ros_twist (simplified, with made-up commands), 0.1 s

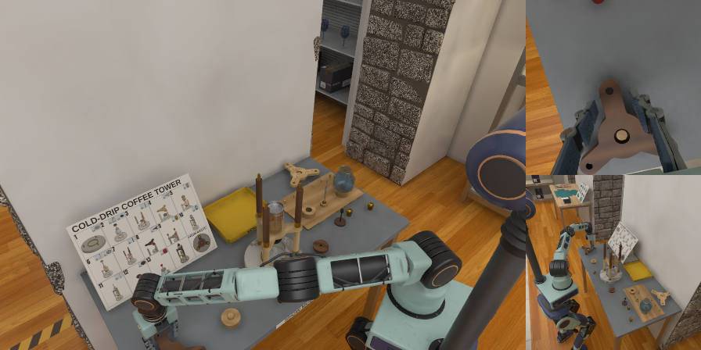R 606 404 807, 14 -6 -99, -33 -94 1, 56. Base. Camera 62 721 1846, 42 -66 -62, -85 -53 -1

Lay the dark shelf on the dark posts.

twist: {linear: {x: -0.002, y: -0.002, z: -0.037}, angular: {x: 0.00, y: 0.00, z: 0.00}}
gripper: {position: 0.056}
cmd_vel: {linear: {x: 0.000, y: 0.000}, angular: {z: 0.00}}
